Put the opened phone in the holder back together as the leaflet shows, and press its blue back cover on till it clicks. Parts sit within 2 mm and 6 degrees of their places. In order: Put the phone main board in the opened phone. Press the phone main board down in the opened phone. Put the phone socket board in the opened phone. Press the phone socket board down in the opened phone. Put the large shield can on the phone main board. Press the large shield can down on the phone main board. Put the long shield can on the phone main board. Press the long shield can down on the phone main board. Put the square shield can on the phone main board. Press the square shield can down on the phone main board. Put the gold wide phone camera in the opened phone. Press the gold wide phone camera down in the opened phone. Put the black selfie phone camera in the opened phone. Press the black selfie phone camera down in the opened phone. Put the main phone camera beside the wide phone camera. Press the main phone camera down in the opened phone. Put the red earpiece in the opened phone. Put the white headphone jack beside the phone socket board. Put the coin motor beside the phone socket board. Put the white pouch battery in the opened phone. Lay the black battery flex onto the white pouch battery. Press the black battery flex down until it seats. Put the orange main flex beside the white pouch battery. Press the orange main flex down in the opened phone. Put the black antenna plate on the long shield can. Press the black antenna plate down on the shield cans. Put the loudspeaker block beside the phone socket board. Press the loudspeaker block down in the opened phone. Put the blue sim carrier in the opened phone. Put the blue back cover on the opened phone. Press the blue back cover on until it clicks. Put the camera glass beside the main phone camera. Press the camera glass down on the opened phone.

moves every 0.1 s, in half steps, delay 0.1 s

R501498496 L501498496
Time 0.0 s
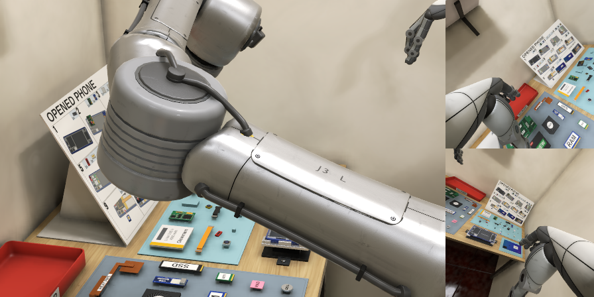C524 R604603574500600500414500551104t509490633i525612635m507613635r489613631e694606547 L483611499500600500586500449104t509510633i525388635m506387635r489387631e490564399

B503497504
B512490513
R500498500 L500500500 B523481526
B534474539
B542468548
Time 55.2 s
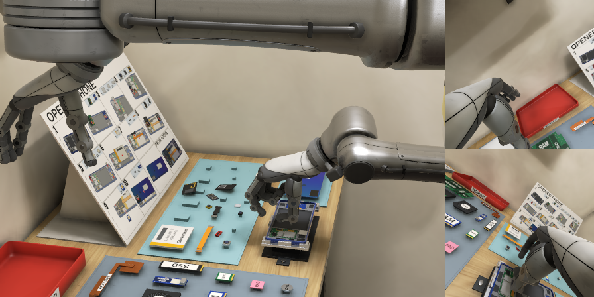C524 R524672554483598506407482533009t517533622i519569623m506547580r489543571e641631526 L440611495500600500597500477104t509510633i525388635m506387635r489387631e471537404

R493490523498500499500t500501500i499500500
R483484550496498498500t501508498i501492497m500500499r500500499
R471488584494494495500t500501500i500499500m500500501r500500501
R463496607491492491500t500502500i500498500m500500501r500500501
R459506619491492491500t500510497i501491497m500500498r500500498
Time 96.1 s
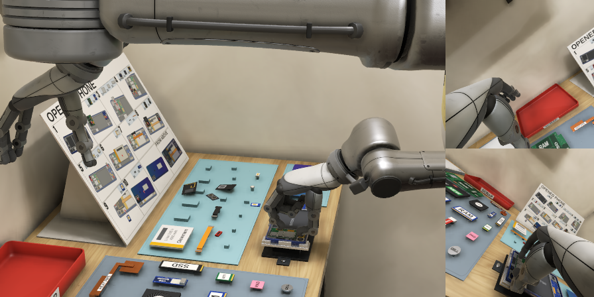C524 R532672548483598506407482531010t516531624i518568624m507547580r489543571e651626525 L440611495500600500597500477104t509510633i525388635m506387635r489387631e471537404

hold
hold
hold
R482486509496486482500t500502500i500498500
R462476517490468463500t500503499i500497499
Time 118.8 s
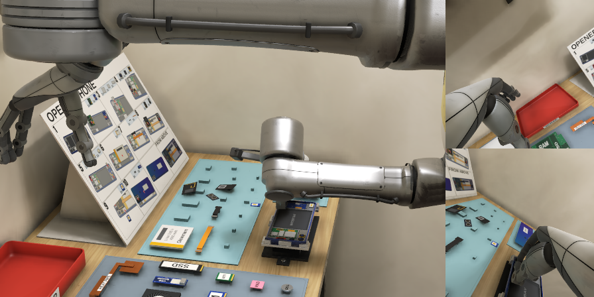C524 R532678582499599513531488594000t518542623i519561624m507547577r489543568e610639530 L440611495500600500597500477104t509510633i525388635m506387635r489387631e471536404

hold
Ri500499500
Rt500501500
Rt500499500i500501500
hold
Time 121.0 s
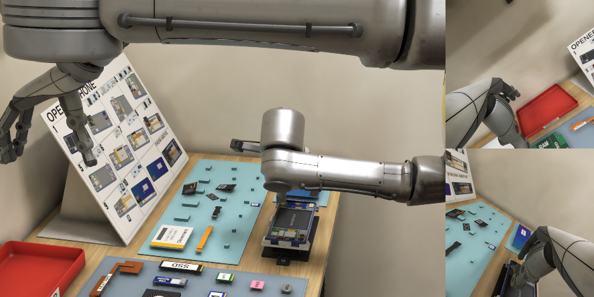C524 R531673581498599511528490596004t517536623i518566624m507547580r489543571e609639530 L440611495500600500597500477104t509510633i525388635m506387635r489387631e471536404

R438474477477448502500t499490500i499509500e487490547
R418480471476434499500t498489500i499510500e474488554
R405486467477428497500t498489500i499511500e459486558
R400492462479426496500t498489502i499511502e449484559
R399496460487426495500t498490505i499510506e443480558
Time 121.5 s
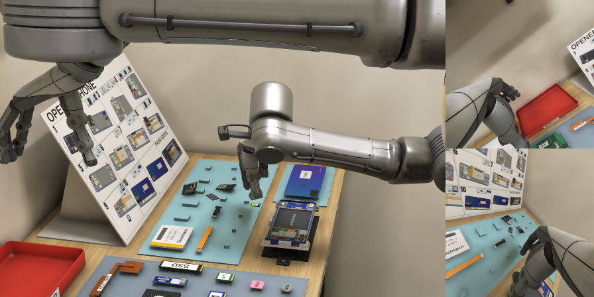C524 R506669572502599488465512593031t514518624i516584625m507547580r489543571e602636544 L440611495500600500597500477104t509510633i525388635m506387635r489387631e471536404

R399502460493428496500t499494504e440478555
R400508458500426500500t499497502
R405514458504426505500
R415522461508428511500
R428530465509430514500t500499501
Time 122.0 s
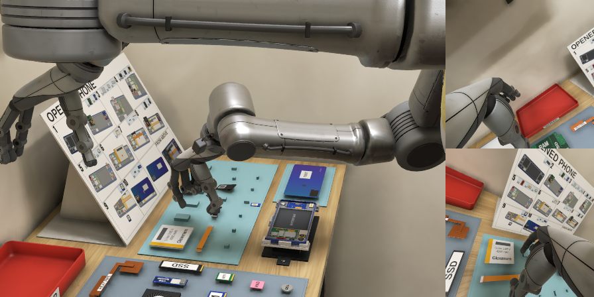C524 R482674562507600495415509552037t513514627i516588630m507547580r489543571e588630556 L440611495500600500597500477104t509510633i525388635m506387635r489387631e471536404

R452534475508442515500
R473532486507458517500
R492522494503478513500
hold
hold
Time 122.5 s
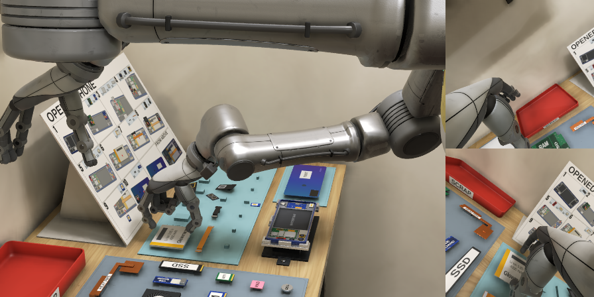C524 R476679560500600500404500528038t513513628i516588630m507547580r489543571e589628561 L440611495500600500597500477104t509510633i525388635m506387635r489387631e471536404

hold
hold
hold
R501506498
R501514498502498501500
R501514498
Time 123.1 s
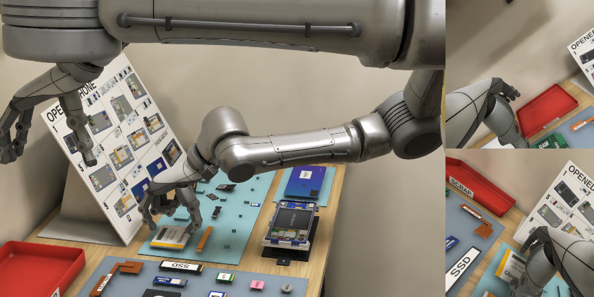C524 R476681560499600500404499527038t513513628i516588630m507547580r489543571e589628560 L440611495500600500597500477104t509510633i525388635m506387635r489387631e471536404

R501512498
R501510498
R503506499
R503502499
hold
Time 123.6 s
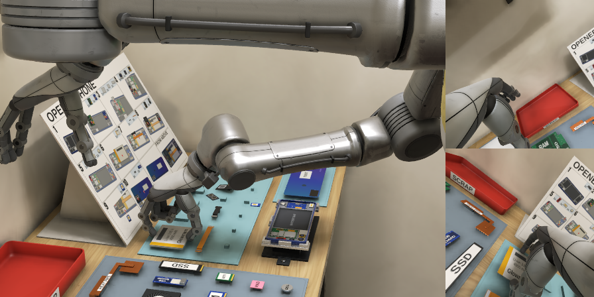C524 R476684560499600500404499527038t513513628i516589630m507547580r489543571e589629559 L440611495500600500597500477104t509510633i525388635m506387635r489387631e471536404

Rt500502500i500499500
Rt501505499i501495500m500500498r500500498
Rt501507499i501494499m500500496r500500497
Rt500506499r500500497
Rt500505499m500500497r500500497
R501492498t500505500i500495500m500500497r500500497
R501484498t500506499i500495499m500500497r500500497
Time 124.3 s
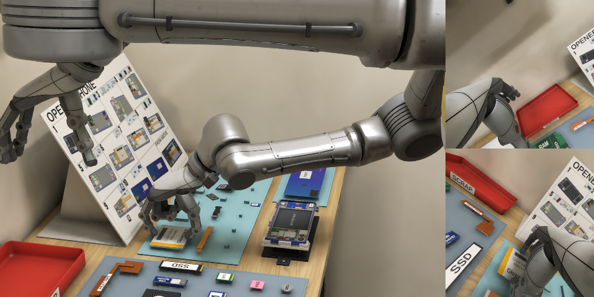C524 R476683560499600500404499527034t514516627i517585629m507547576r489543567e589629559 L440611495500600500597500477104t509510633i525388635m506387635r489387631e471536404

R501476498t500507499i500494499m500500497r500501497
R502474496t500508498i501493498m500500497
R502482496t500509498i501491498m500500497r500501498
Rt500509498m500501497r500501498
R501496498t500509498r500501498
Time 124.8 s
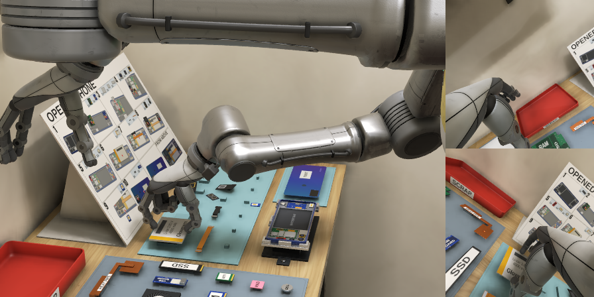C524 R476679560499600500404499527034t514517627i517586629m507547571r489545563e589628561 L440611495500600500597500477104t509510633i525388635m506387635r489387631e471536404

Rt500509498m500501498r500501498
R505494498t500509498m500501498r500501498
R522480500t500509498e515492514
R546468503497500501500t500509498
R580468507t500509499
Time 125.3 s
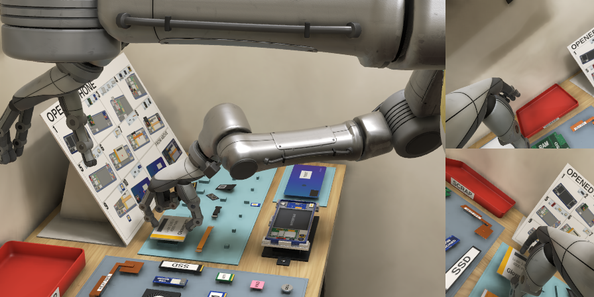C524 R478676561499600500404499527035t514517627i517586629m507549568r489546560e593627563 L440611495500600500597500477104t509510633i525388635m506387635r489387631e471536404

R605474509497500501500t500509499
R619480509497500501500t500509499
R623488509497500501500t500509498
R623494509496500500500t500509498
R622500511t500509498
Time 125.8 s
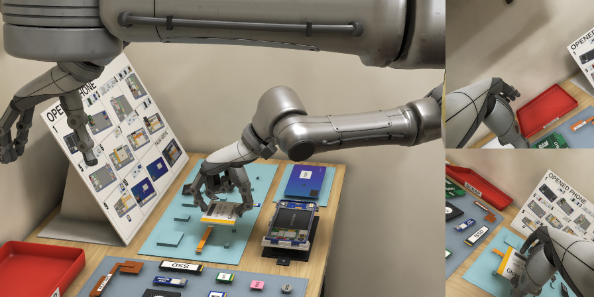C524 R510671563497600497404498527035t514516627i517586629m507549568r489546560e624621566 L440611495500600500597500477104t509510633i525388635m506387635r489387631e471536404

R616504510497500501500t500509499
R605508509497500501500t500509499e597454496
R580512505t500509499
R555516503498500499500t500509498
R527514500t500509498
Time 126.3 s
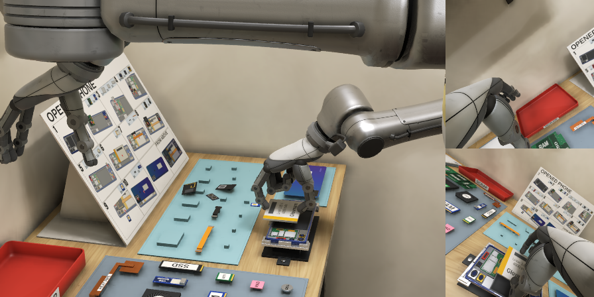C524 R534674566497600495404498527035t514516627i517585629m507549568r489546560e647611563 L440611495500600500597500477104t509510633i525388635m506387635r489387631e471537404

R509510500t500509498
R501506498t500509499
Rt500509499
Rt500509499
Rt500509498
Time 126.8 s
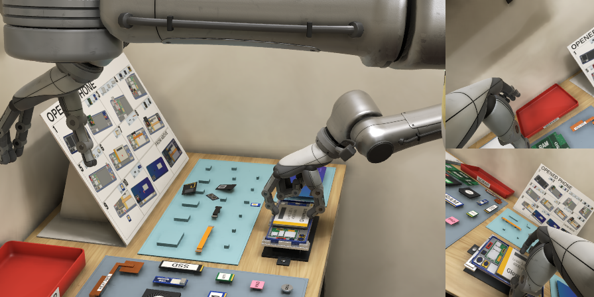C524 R535676566497600495404499527035t514516627i517585629m507549568r489546560e648611563 L440611495500600500597500477104t509510633i525388635m506387635r489387631e471537404

Rt500509498
R501500498t500509498
R501504498t500509499
R501504498t500509499
Rt500509499
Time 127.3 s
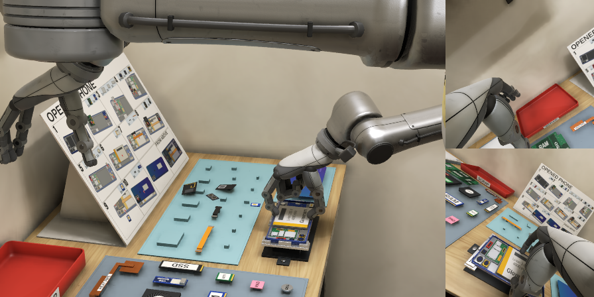C524 R535677566497600495404499527035t514516627i517585629m507549568r489546560e648612563 L440611495500600500597500477104t509510633i525388635m506387635r489387631e471536404

R501500498t500509498
Rt500507499i501493499
Rt500502500i500498500
Rt500500501i500501500
Rt500499501i500501501
Rt500499501i500502502
hold
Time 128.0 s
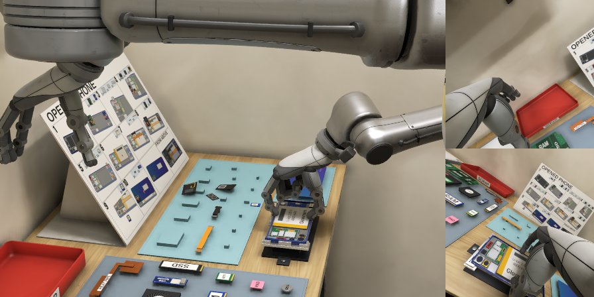C524 R535677566497600495404499527035t514516627i517585630m507549568r489546560e648612563 L440611495500600500597500477104t509510633i525388635m506387635r489387631e471537404

Rt500498501i500503502
R501502498498500499500
Rt500497501i500504501
R501498498t499496501i499505501
R504492497
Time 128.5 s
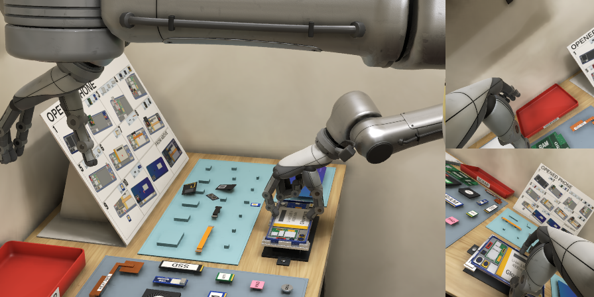C524 R535676566497600494404499527034t513516628i517585631m507549568r489546560e648611563 L440611495500600500597500477104t509510633i525388635m506387635r489387631e471537404

R502480496i499506501
R501472498i500503500m500499502r500499502
R501478498i501500499m500499506r500499505
Ri500499499m500498508r500499506
Rm500499508r500499506
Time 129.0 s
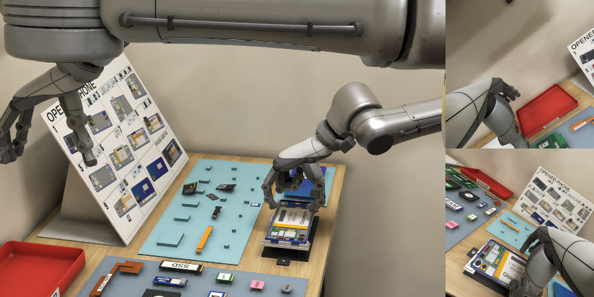C524 R535672566497600494404499527039t513513629i516589631m507547575r489545566e648610565 L440611495500600500597500477104t509510633i525388635m506387635r489387631e471537404

Rm500500506r500499505
R500496500t500501498i500499498m500501504r500499505
R487490504t501504495i500496495
R469484511501500503500t502507493i501493493
R446486522502502501500t502509495i501491495
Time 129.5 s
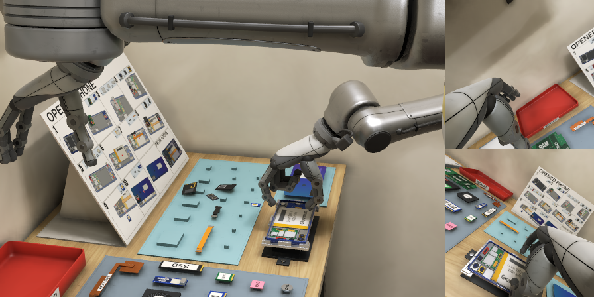C524 R532671567497600494404498527033t514517624i516584626m507547580r489544571e645610567 L440611495500600500597500477104t509510633i525388635m506387635r489387631e471536404

R426492530502502501500t502509498i501490498
R413498534i501490500
R413504534501502503500t501504500i501489500
R415510535501504503500t500503500i500495500
R420518533t501504500i501495500
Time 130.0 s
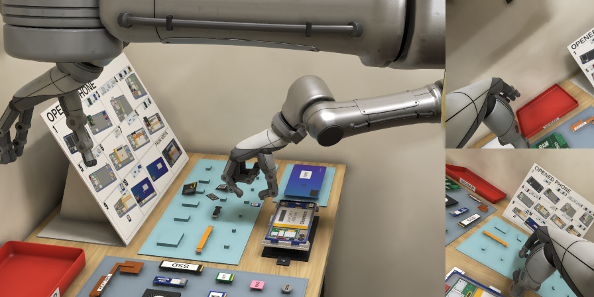C524 R510672577496600494404498529016t516526622i518569624m507547580r489544571e624615573 L440611495500600500597500477104t509510633i525388635m506387635r489387631e471536404

R430526527502502501500t501507500i500496500
R444534521504502502500t501505500
R467534512t501505500i500498500
R486530506501502503500t500502500
R497518501t500503499i501496498r500500499
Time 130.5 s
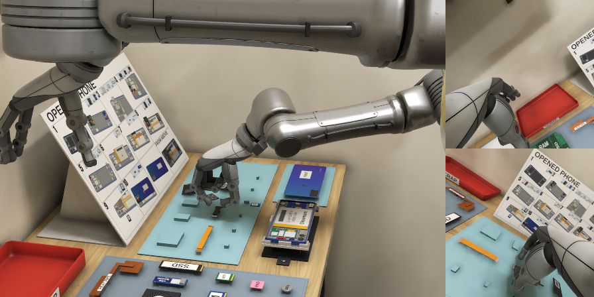C524 R497681582495600495405497531007t517534622i518565624m507547580r489544571e611620572 L440611495500600500597500477104t509510633i525388635m506387635r489387631e471536404

Rt500501500i500499500r500499500
R502498496502500501500t500501500i500499500
Rt500504499i500497499m500500499r500500499
Rt500501500i500501500m500500501r500501500
hold
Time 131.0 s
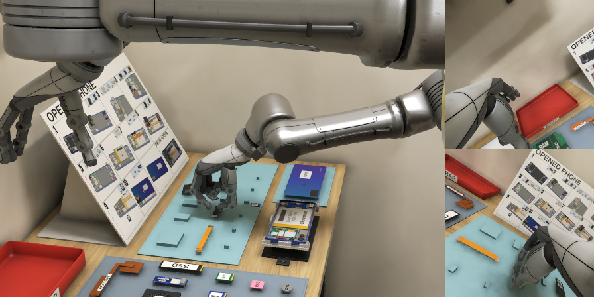C524 R497681582494600496405496531003t517537622i519564623m507547580r489544571e611620571 L440611495500600500597500477104t509510633i525388635m506387635r489387631e471536404

R503504499500502500500r500500501
R501512498
R501516498
R501512498
R501508498
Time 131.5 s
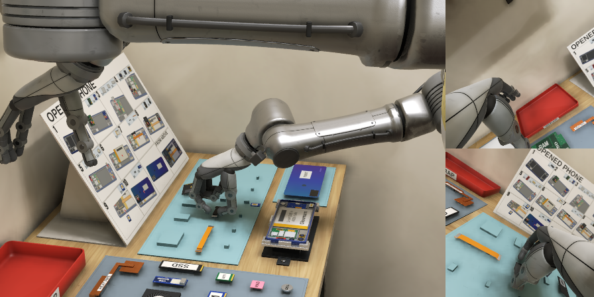C524 R497684582495600496405496532004t517536622i519565624m507547581r489544572e610621570 L440611495500600500597500477104t509510633i525388635m506387635r489387631e471536404

R501504498
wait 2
Rt500501500i500499500
Rt500504500i500495500
hold
Rt501504500i501495500
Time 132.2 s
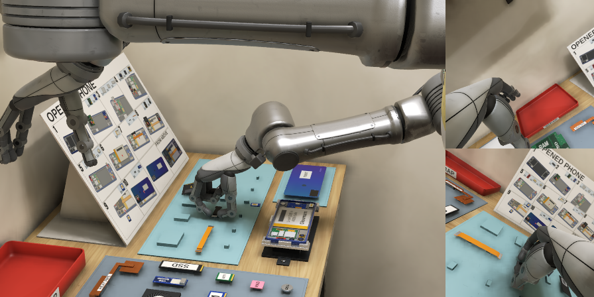C524 R497685583495600496405496532000t518538622i519562624m507547581r489544572e610622569 L440611495500600500597500477104t509510633i525388635m506387635r489387631e471536404

Rt501504500i501495500
Rt500501500i500499499
R501496498t500501499i500498498m500500498r500500498
R501490498m500500497r500500497
R502484496m500500496r500500497
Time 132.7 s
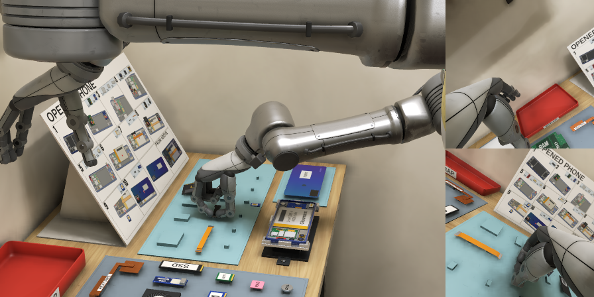C524 R496685583494600496405496532000t518539622i519560624m507547579r489544570e610622570 L440611495500600500597500477104t509510633i525388635m506387635r489387631e471536404

R502478496r500501498
R501476498
R501482498
hold
hold
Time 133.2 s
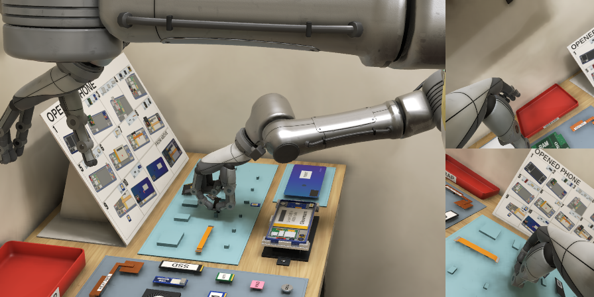C524 R496681582494600496405496532000t518539622i519560624m507547576r489544568e611621571 L440611495500600500597500477104t509510633i525388635m506387635r489387631e471536404

R503498499
R504494497
R514482489497502501500
R530470477495502502500
R553468458492500503500
R574474443489500503500e573488490
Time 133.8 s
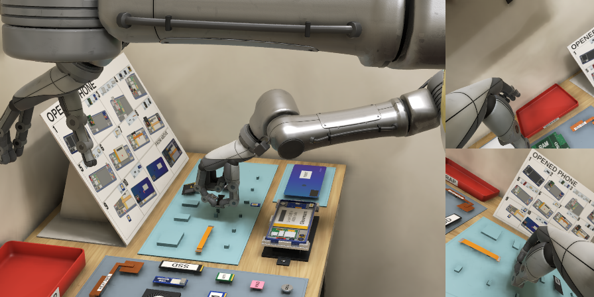C524 R501677579494600493406496533000t518539622i519560624m507547576r489544568e618619570 L440611495500600500597500477104t509510633i525388635m506387635r489387631e471536404

R586482434487502504500e584490480
R587490432485502503500e585492470
R582500436485502503500e579492464
R571506444487500504500
R555512459489500503500
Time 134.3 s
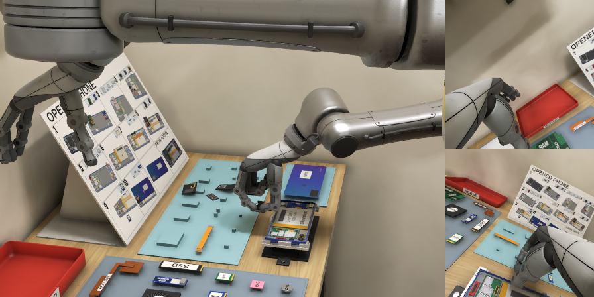C524 R523674561489598481406496535000t518539622i519560624m507547576r489544568e641617562 L440611495500600500597500477104t509510633i525388635m506387635r489387631e471537404

R537514472493500501500
R519514485496500500500
R506510492
R502504496498500499500
R501500498
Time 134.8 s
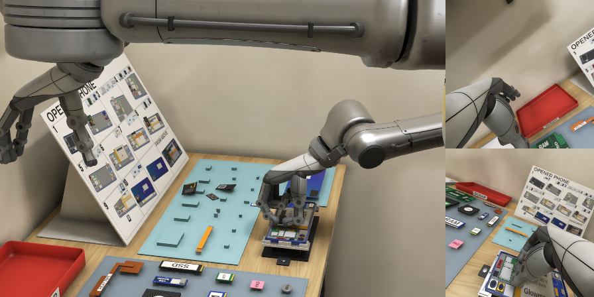C524 R528677557489597477406497535000t518539622i519560624m507547576r489544568e645616559 L440611495500600500597500477104t509510633i525388635m506387635r489387631e471537404

hold
hold
R501500498
R501504498
hold
R502502496
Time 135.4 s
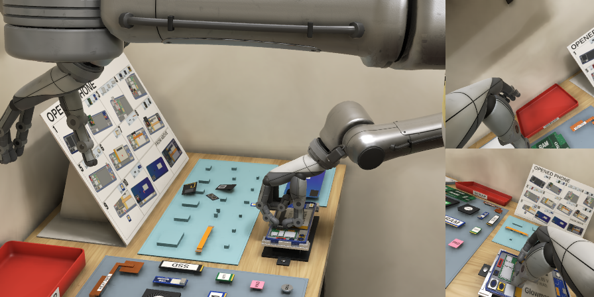C524 R528678558489597477406498535000t518539622i519560624m507547576r489544568e645617559 L440611495500600500597500477104t509510633i525388635m506387635r489387631e471537404

hold
R503500499i500499500m500500499r500500499
Rt500501500i500499500r500500499
Rt500499500i500501500m500500501r500500501
Rm500500501r500500501
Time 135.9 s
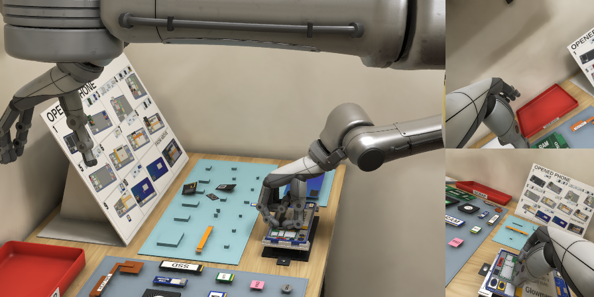C524 R528679558489597477406498535000t518539622i519560624m507547576r489544567e645617558 L440611495500600500597500477104t509510633i525388635m506387635r489387631e471537404

Rt500498500
Rt500498500i500504500
Rt500499500
hold
Ri499501500
